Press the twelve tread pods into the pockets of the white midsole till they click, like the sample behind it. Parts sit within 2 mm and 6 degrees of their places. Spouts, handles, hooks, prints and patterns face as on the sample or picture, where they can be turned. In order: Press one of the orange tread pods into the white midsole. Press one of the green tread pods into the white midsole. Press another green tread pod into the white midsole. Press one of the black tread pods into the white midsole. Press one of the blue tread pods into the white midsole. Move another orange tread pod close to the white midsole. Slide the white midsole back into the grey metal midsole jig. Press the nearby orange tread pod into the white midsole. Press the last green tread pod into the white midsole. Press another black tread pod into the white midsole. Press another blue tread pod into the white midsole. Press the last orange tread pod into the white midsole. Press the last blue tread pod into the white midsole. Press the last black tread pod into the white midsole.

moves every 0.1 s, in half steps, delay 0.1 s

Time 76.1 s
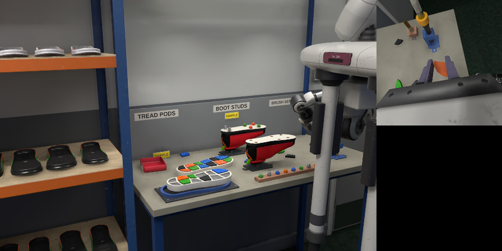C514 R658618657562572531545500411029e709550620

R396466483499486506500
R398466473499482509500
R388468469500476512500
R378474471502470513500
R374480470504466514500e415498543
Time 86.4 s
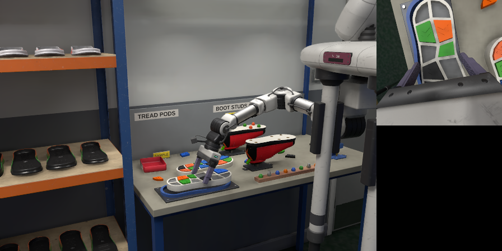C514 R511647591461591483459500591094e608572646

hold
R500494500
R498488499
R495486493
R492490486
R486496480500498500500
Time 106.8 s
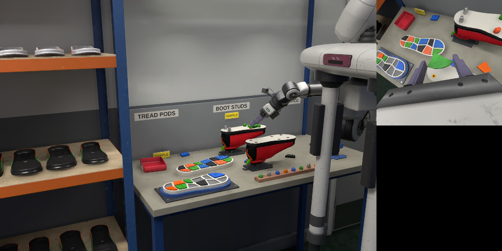C514 R575604650437571531548505588064e702562632

R411528411489484503500
R414528413495486501500
R419532413500490500500
R423534413504492498500
R429540415508494498500e369496534
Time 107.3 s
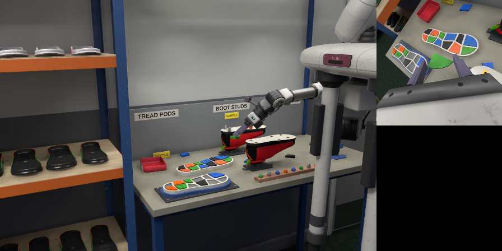C514 R552612628433572517536513592064e677563647

R436546416510496499500e363500524
R447556416512498500500
R458564417512498500500
R479570421510498499500
R496572428507500500500
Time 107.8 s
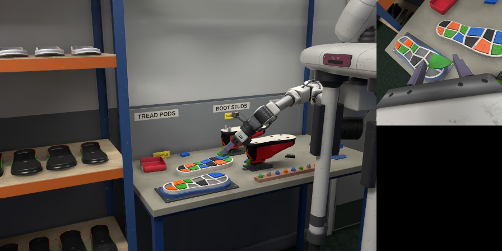C514 R537625606433571521533504594064e642566653

R501566450e430542494
R497556473503500499500
R495538493
R496522500
hold
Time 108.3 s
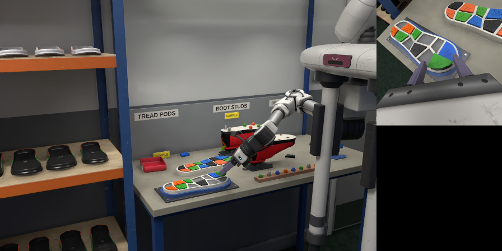C514 R535640595433571524533500594064e625576652

hold
R500500500
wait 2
R501506498
R504514498
R504518498
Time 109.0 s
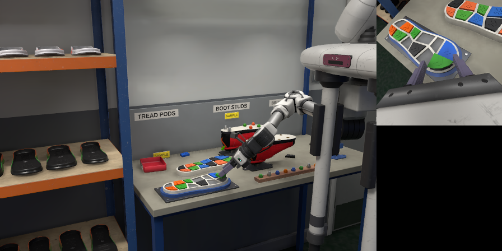C514 R535642595433571523533500594066e625577652

R503514499
R500512500
R500510500500500500510
R500506500500500500506
hold
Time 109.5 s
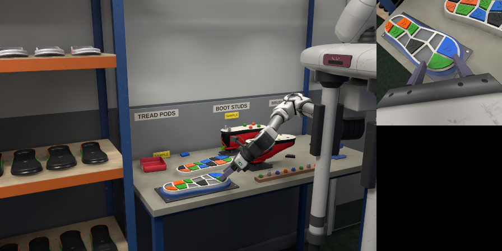C514 R536645595433571523533500594066e624580652

hold
R500498500
R498494499
R497488501
R493490500
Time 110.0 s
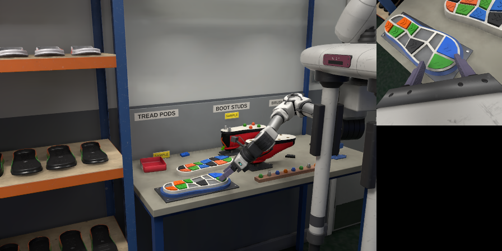C514 R536645595433571523533500594072e624580652

R491492499
Re496494500
hold
hold
R500500500500500500460
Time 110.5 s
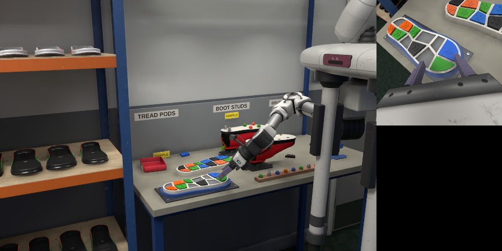C514 R534643595433571523533500594072e623579652

R500500500500500500460
R500500500500500500460
hold
R500500500500500500461
hold
hold
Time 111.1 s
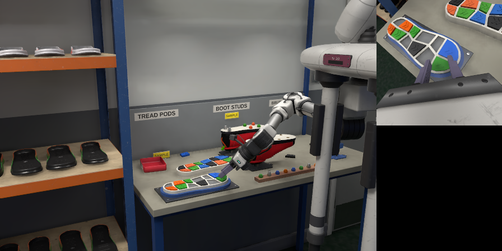C514 R534643595433571523533500594033e623579652

hold
R500502500
R500506500
R500510500
R500514500
R500516500
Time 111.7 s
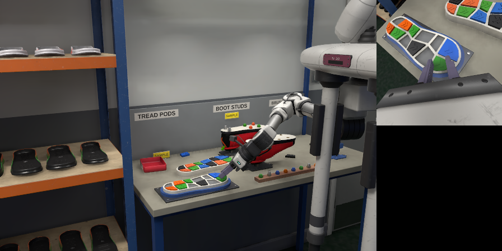C514 R534645595433571523533500594030e623579652

R500518500
R500522500
R501528503
R501530503e494506499
R502532504
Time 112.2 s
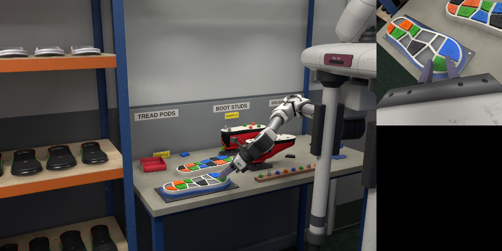C514 R534645595431569524533500595030e623582652

hold
hold
R501512503
R502494501
R499476502
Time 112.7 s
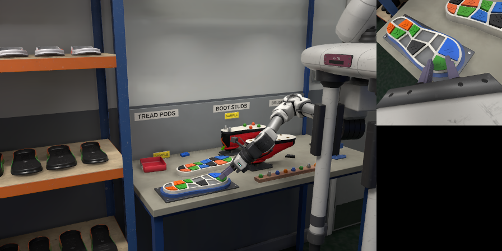C514 R534645595432569524533500594030e623581652

R501458503
R508448510498500499500e527456504
R511442525498498499514e548448505
R505438551497498498500e573446506
R502436573492498498500e596454505
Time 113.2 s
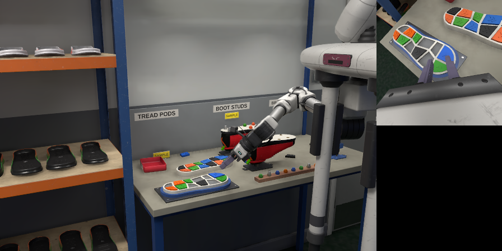C514 R536634598433571522532501595030e628572653

R517438582488496497500e619456498
R541440580485494498500e641458489
R562444573485494498500
R573446570486494501500
R580450570486494501500
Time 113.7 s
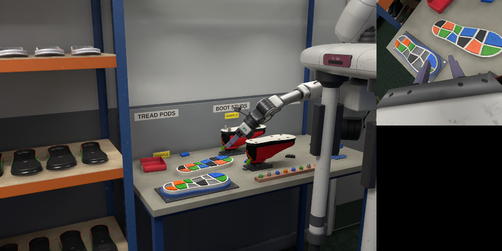C514 R545618618434574511528511595044e660561651

R586454571488494500500
R590456571495496501500
R592460572501498503500
R596466574505502503500
R598472578511504502500
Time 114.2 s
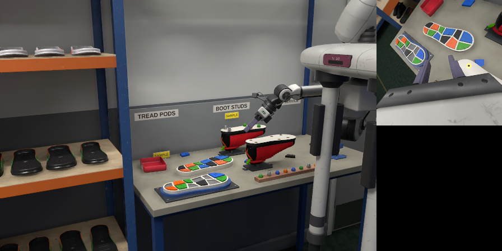C514 R568606636432573505525517595044e695563637

R601478580518504501500
R602482583522506499500
R604488584523508497500
R604494584525510494500
R604502584525510494500
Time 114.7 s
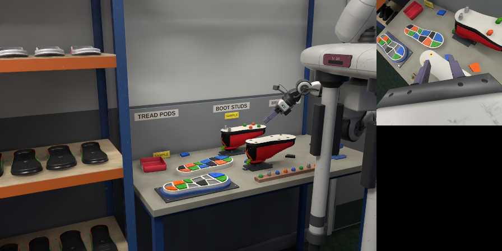C514 R595601657433571521530501595044e717572619

R605506587524510491500
R606514585519508491500
R606520585516508488500
R604526584512506488500
R602530583508504486500
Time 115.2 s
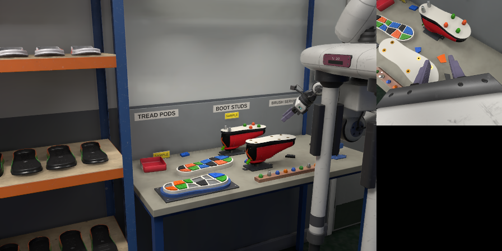C514 R622604679441571538536481591044e727579605

R601536580503504488500
R598540578497502489500
R595544576491500488500
R591546574486498487500
R588548572484496488500
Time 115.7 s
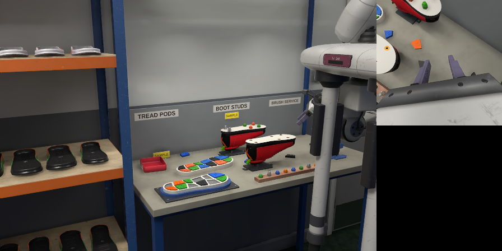C514 R647614700449577537535479591044e727584604

R585552568483496490500
R582554566480496491500
R578556564481496493500
R571558565482498494500
R566562562485498494500
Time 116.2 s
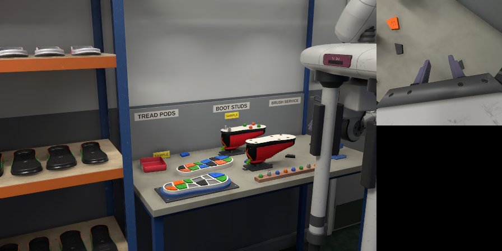C514 R669628717453586521530493595044e720586617

R557564557489498496500
R548564549493498496500
R533560538497500498500
R517552526
R507536516
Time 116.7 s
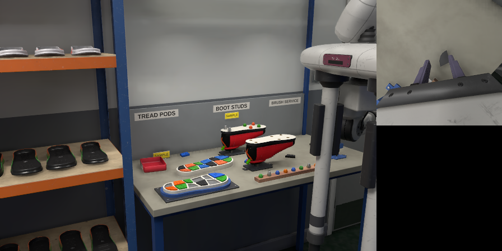C514 R682644729454588513528500596044e707591631

R502520508501500498500
hold
hold
R500500500
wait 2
R496508502
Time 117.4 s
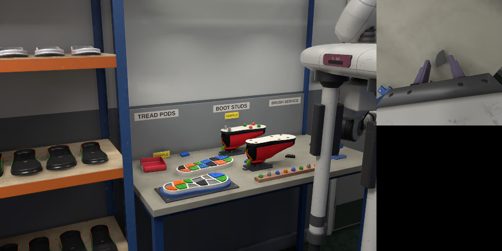C514 R682648731455588513528500596044e705593633

R495516504
R493524505
R494524503498498499500
R494520503
R496514502
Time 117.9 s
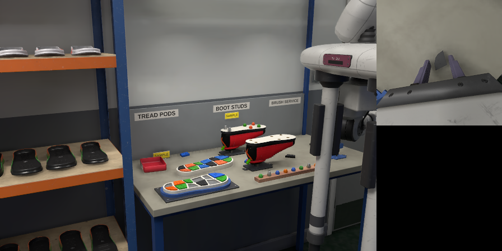C514 R681652732455588513528500596044e703595634

R500508500
hold
hold
R500500500500500500475
hold
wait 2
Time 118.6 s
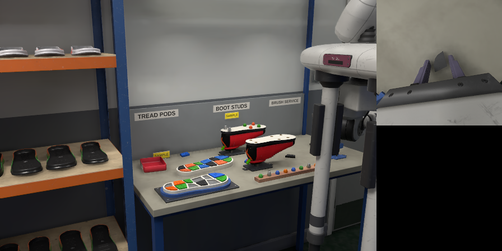C514 R680654732455588512527500596044e702596635

hold
hold
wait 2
R500490500
R501474498
R500450493501502498500
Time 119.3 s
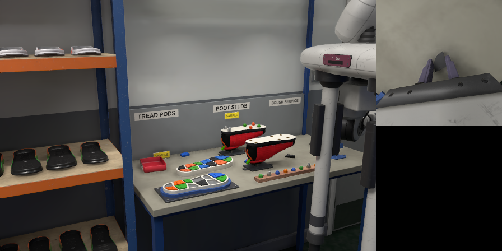C514 R680653732455588512527500596030e702596635

R496430486503502499500
R485412475505504496500
R470406464506506494500
R451410453510508492500
R438420448512510491500
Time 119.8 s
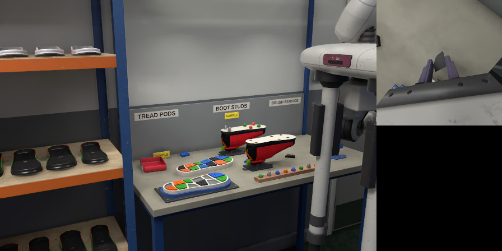C514 R677635727459590517530496595030e711587628

R426432445516514488500
R418438443519516488500
R410444440520518489500
R407450441524520491500
R404456439524522495500
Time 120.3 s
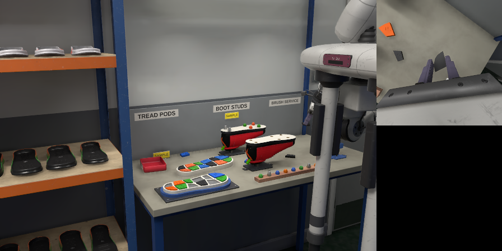C514 R658617713472589535541478588030e720572615

R398458436523522500500e494446487
R395462434523522504500e486454501
R392466435520520509500
R389470433516518516500
R388474430511516520500
